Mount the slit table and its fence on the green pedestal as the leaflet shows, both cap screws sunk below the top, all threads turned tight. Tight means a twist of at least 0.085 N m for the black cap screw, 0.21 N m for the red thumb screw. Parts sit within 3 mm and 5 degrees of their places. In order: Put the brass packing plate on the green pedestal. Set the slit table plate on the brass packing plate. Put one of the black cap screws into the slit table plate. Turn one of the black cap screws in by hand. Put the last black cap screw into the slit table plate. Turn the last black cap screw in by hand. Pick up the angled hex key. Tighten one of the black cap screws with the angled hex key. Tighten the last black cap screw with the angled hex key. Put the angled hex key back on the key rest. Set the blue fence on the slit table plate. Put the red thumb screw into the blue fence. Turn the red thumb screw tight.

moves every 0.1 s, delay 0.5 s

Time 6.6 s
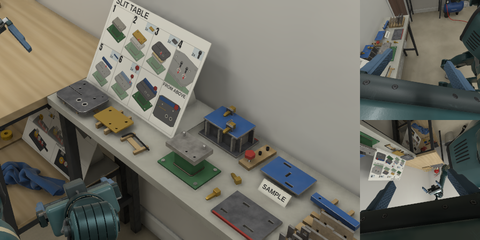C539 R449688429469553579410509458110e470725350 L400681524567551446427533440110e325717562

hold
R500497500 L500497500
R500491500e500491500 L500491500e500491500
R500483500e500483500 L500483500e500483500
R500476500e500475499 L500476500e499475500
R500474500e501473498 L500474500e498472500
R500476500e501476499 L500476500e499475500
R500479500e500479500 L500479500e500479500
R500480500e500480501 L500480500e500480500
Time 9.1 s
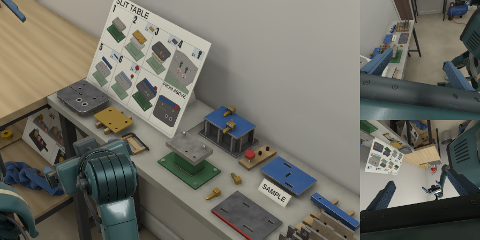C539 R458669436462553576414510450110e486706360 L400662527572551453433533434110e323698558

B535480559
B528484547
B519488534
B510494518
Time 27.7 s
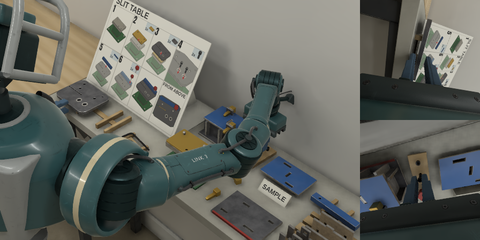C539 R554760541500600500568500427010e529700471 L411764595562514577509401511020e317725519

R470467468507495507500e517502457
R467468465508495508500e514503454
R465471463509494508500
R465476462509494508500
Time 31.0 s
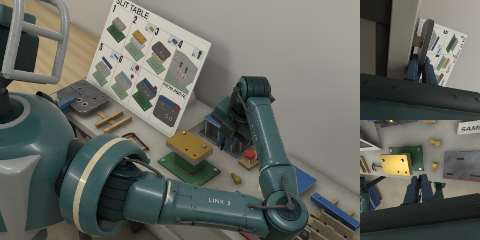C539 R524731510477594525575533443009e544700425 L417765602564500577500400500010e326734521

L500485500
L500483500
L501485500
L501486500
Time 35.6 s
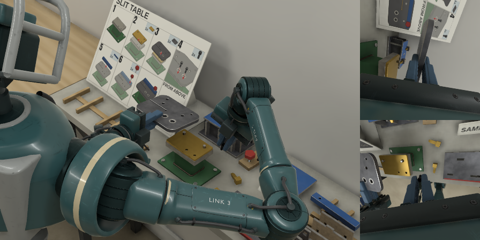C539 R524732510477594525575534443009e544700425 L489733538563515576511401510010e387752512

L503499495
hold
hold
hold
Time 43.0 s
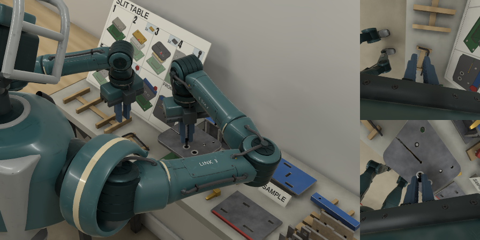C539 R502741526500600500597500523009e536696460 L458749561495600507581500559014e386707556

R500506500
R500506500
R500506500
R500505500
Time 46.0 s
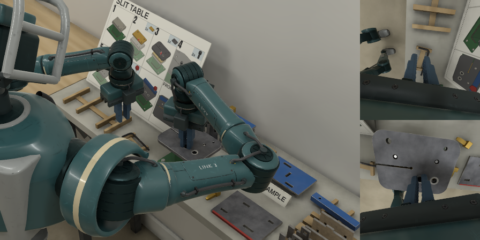C539 R502746526500600500579500439008e535701460 L458749561495600507581500559014e386707556

R499501501501558501500
R499501501501558501500e499503500
R499501501501559501500e502494500
R499501501500560501500
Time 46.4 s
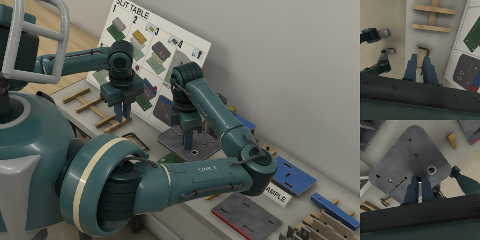C539 R502746526501600499504499400008e535703460 L458749560495600507581500559014e386707556

R499501502500559500500
R499501502500559500500
R499501502501559500500e501498499
R500501502501559500500
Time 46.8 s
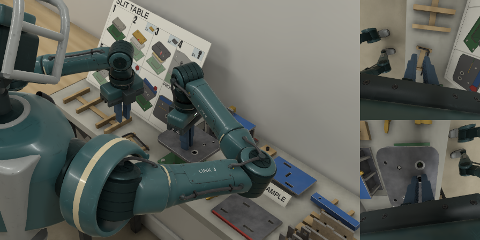C539 R502746526500600500428500431008e535703460 L458749560495600507581500559014e386707556

R500501502501560501500
R500501502501559501500e501501498
R500501502501559500500e502495500
R500501502500559500500
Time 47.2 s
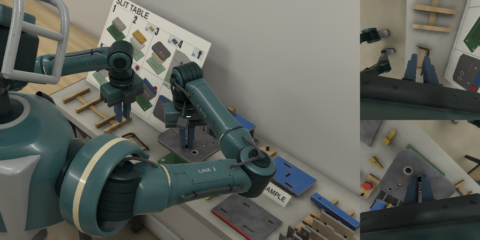C539 R502746526500600499400500510008e534703460 L458749560495600507581500559014e386707556

R500501501500559500500
R500501501501559500500e500500500
R500501501501560500500e502496499
R500501501500560501500
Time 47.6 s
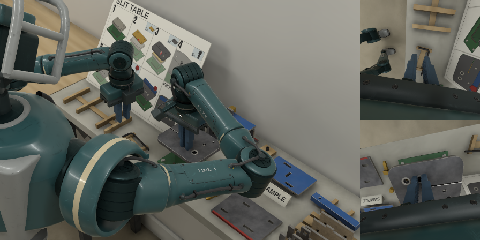C539 R502746526500600500443500582008e535703460 L458749560495600507581500559014e386707556

R500501501500556501500
R500501501500535500500
R500501501500513500500
hold
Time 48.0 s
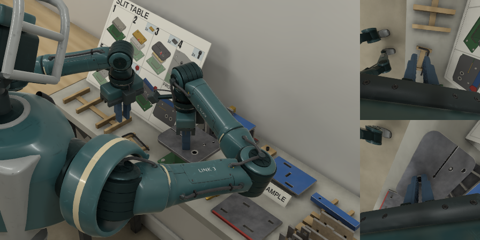C539 R502746526500600500525500597008e535703460 L458749560495600507581500559014e386707557

hold
R500501500501500500514
hold
R500501500500499500500
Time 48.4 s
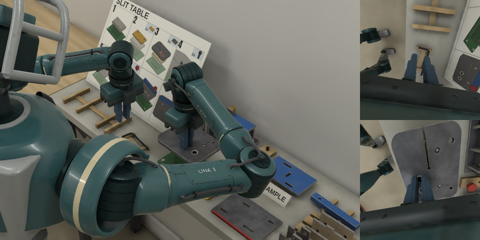C539 R502746526500600500571500571008e534704460 L458749560495600507581500559014e386707556

hold
R500500500
R500498500
R500494499
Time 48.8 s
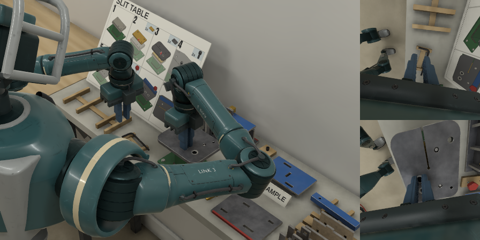C539 R502746526500600500571500570017e534704460 L458749561495600507581500559014e386707557

R500488499
R500484500499499500500
R503487502500492500500
R507493503500483500500
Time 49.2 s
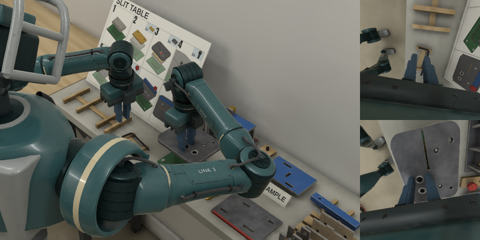C539 R502746526500600500571500571022e534704460 L458749561495600507581500559014e386707557

R513496504500469499500
R518495506501457499500e507481496
R520494507501450498500e508477495
R522494507501448498500
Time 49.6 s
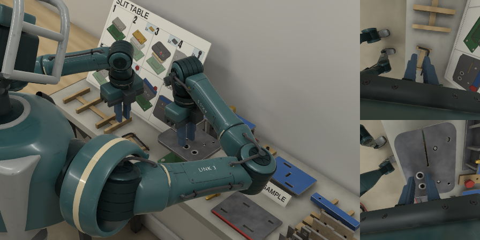C539 R502741526500600500567500574022e534702461 L458749561495600507581500559014e386707556

R521496507500447498500
R521496507500447498500
R521497507500447497500
R522497506500447497500
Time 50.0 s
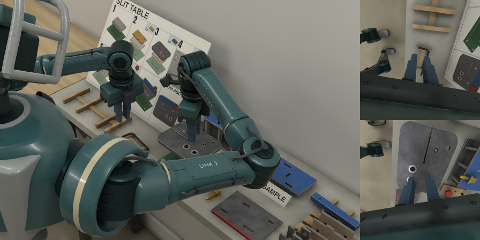C539 R509739529501600501518499598022e537695460 L458749561495600507581500559014e386707556

R521498506500447497500
R521498507500447496500
R521499508500447496500
R521500507499447496500
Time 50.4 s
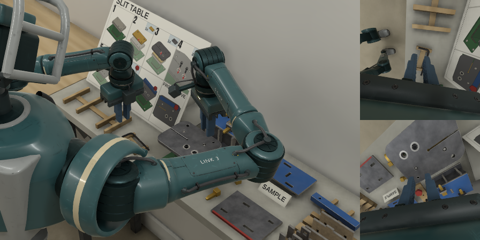C539 R518737531503600502444500583022e538692459 L458749561495600507581500559014e386707556

R521501507498447496500
R521501507498447495500
R521501507499448495500
R521502507498448495500
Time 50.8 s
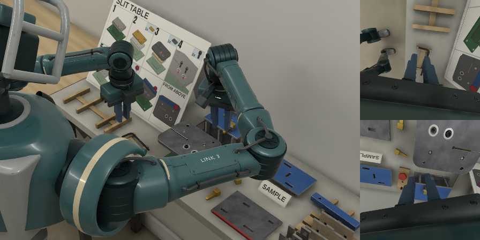C539 R527736534505600504402504521022e538689459 L458749561495600507581500559014e386707556

R521503507498448495500
R520503508498447494500
R521504507497448494500
R521505507497448494500
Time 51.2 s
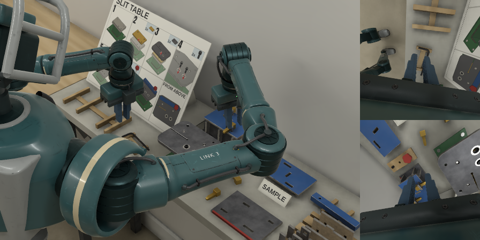C539 R536737537507600506416509447022e538687459 L458749561495600507581500559014e386707556

R521506507497448494500
R520507507497449493500
R519511507497454494500
R518518507497460494500
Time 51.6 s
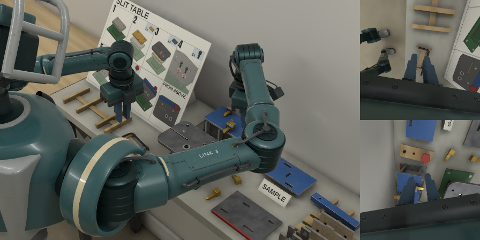C539 R545738540509599508476510403022e537686461 L458749561495600507581500559014e386707556

R514531507498473496500
R510540506499485498500
R506536505
R503525503
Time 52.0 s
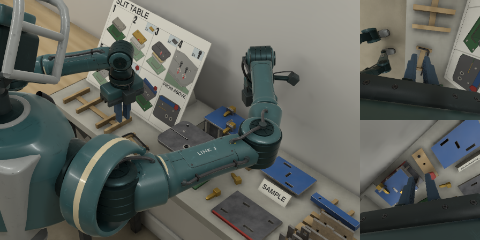C539 R554741543510599510546504411022e536686464 L458749561495600507581500559014e386707556

R501513502
hold
hold
hold
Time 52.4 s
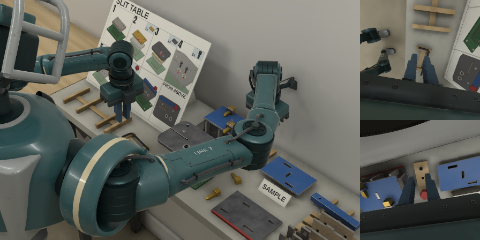C539 R558756545510599510568500427022e533692468 L458749561495600507581500559014e386707556

R501502499500500499500
R502506499
R502515500
R502520502
R502515502
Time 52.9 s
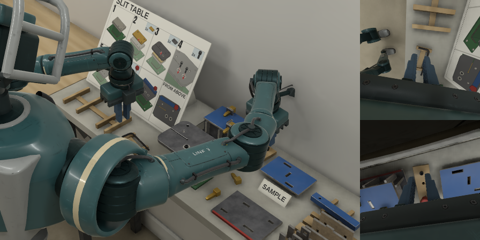C539 R559759546511599510568500427022e532694469 L458749561495600507581500559014e386707556

hold
hold
hold
R500500500500500500485
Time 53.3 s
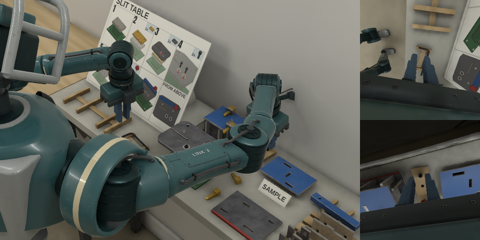C539 R560764546512599510568500427022e531696470 L458749561495600507581500559014e386707556

hold
hold
hold
hold
hold
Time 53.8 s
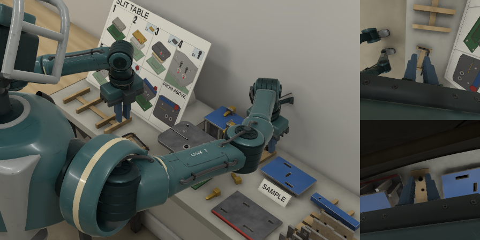C539 R560766546512599510568500427021e530697470 L458749561495600507581500559014e386707556

R500498500
R500494500
R500488500
R500483499
R496480498500497500500
R489479495500493500500
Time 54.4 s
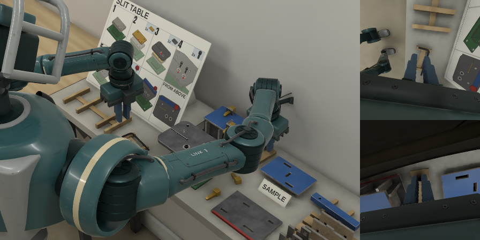C539 R560766546512599510568500427008e530697470 L458749561495600507581500559014e386707556

R478476489499488500500
R468469483499482500500
R460464479499476501500
R454465476499473501500
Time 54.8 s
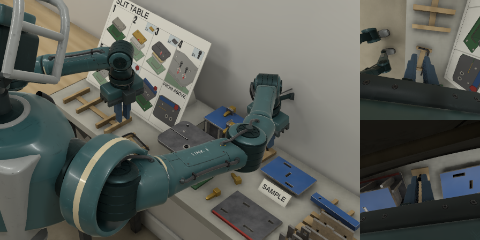C539 R560760546512599510568500427008e532694469 L458749561495600507581500559014e386707556

R449470475499471500500
R446477473499468500500
R444487472500467501500
R443498472500467501500
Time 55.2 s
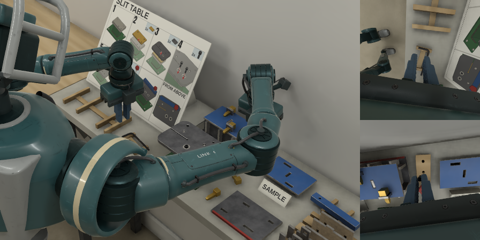C539 R549749541509599512582499443008e539689458 L458749561495600507581500559014e386707556

R449506475500470500500
R461508481501477500500
R475507488501485501500
R488504495
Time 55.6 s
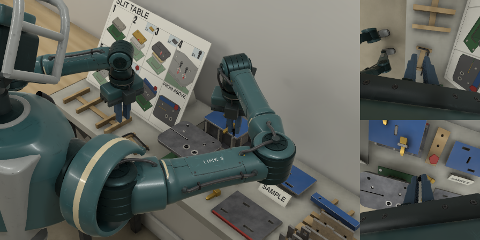C539 R525737529502599515599499488008e543685448 L458749561495600507581500559014e386707556

hold
R500500500499500500500
R500500500e500497501
Re500497501
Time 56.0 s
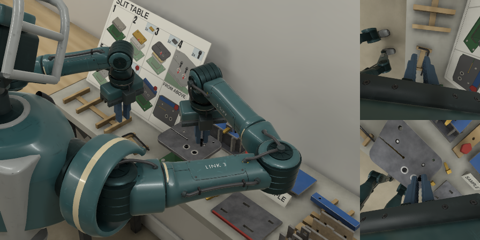C539 R508738521498599516598499521008e543687445 L458749561495600507581500559014e386707556

hold
hold
R501501501
R501503501
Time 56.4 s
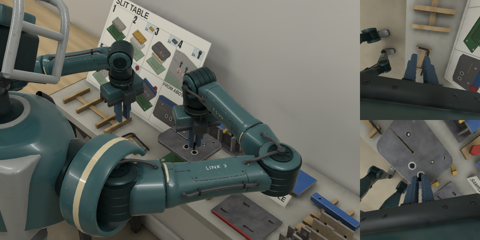C539 R507739520497599515597500524008e543687445 L458749561495600507581500559014e386707556

R501505501
R501506501
R500506501
R500506500
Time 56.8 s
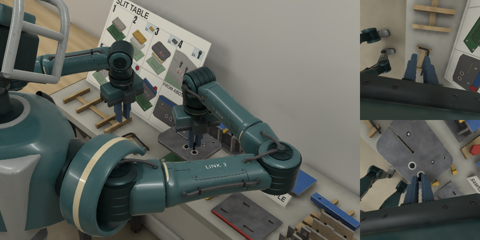C539 R507739520497599515597500524008e543687446 L458749561495600507581500559014e386707556

R500506500
R500506500
R500506500
R500506500
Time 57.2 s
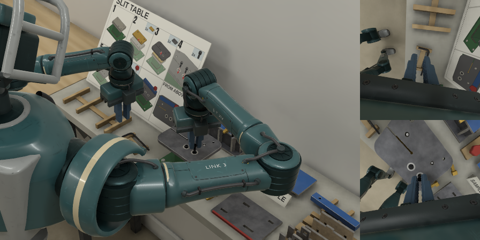C539 R507741521497599515597500524008e543688446 L458749561495600507581500559014e386707556

R500506500
R499506500
R499505501
hold
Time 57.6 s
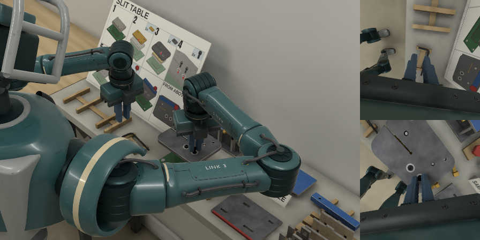C539 R507744521497599515597500524008e543689446 L458749561495600507581500559014e386707556

R500500500
hold
hold
hold
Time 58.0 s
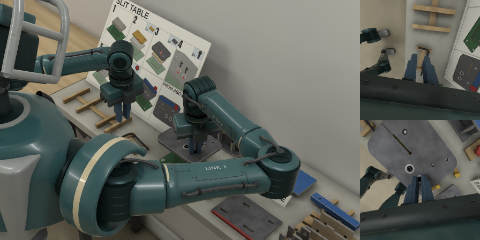C539 R507746521497599516597500523008e543689446 L458749560495600507581500559014e386707556

hold
hold
R500500500500500500506
hold
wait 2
